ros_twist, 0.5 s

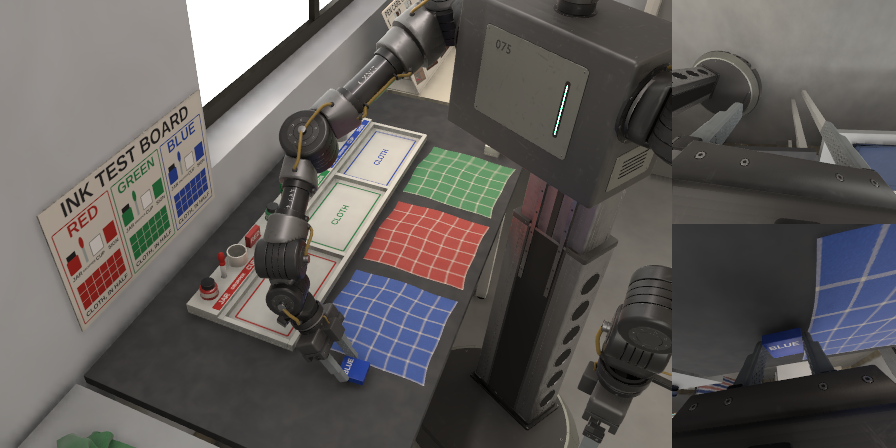R 482 -26 27, -33 47 -82, -82 -57 0, 49. L 328 401 222, 0 0 -100, 94 33 0, 110. Base. Camera 955 609 1075, -44 -62 -65, -82 57 0

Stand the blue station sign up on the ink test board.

right_twist: {linear: {x: -0.003, y: -0.016, z: 0.095}, angular: {x: -0.18, y: -0.18, z: 0.11}}
right_gripper: {position: 0.040}
left_twist: {linear: {x: 0.000, y: 0.000, z: 0.000}, angular: {x: 0.00, y: 0.00, z: 0.00}}
left_gripper: {position: 0.110}
cmd_vel: {linear: {x: 0.000, y: 0.000}, angular: {z: 0.000}}
